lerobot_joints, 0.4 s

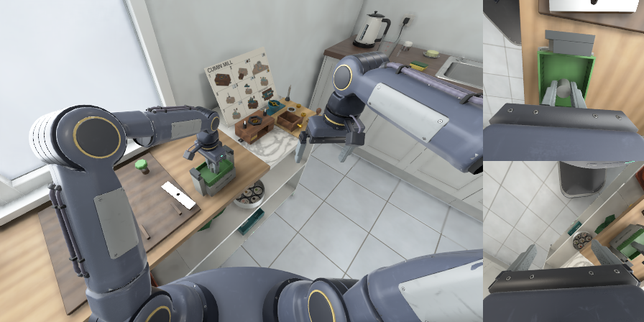R joints 0 4 16 93 -20 88 18, 385 -224 265, 0 0 -100, 0 100 0, 110. L joints -16 39 2 87 -23 62 -13, 506 95 80, 0 0 -100, 69 73 0, 25. Torso joints 491. Base. Camera 51 -2 641, 66 -2 -76, -2 -100 0
{"right_j1.pos": 0.2, "right_j2.pos": 4.3, "right_j3.pos": 16.0, "right_j4.pos": 93.4, "right_j5.pos": -20.5, "right_j6.pos": 88.2, "right_j7.pos": 17.5, "right_grip.pos": 100, "left_j1.pos": -16.3, "left_j2.pos": 39.3, "left_j3.pos": 2.0, "left_j4.pos": 86.7, "left_j5.pos": -23.1, "left_j6.pos": 62.5, "left_j7.pos": -13.1, "left_grip.pos": 23, "t1.pos": 490.7, "forward.pos": 0.0, "left.pos": 0.0, "turn_left.pos": 0.0}

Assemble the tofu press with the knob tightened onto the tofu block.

{"right_j1.pos": 0.2, "right_j2.pos": 4.3, "right_j3.pos": 16.0, "right_j4.pos": 93.4, "right_j5.pos": -20.5, "right_j6.pos": 88.2, "right_j7.pos": 17.5, "right_grip.pos": 100, "left_j1.pos": -16.3, "left_j2.pos": 39.3, "left_j3.pos": 2.0, "left_j4.pos": 86.6, "left_j5.pos": -23.1, "left_j6.pos": 62.5, "left_j7.pos": -13.1, "left_grip.pos": 36, "t1.pos": 490.7, "forward.pos": 0.0, "left.pos": -0.1, "turn_left.pos": 0.0}
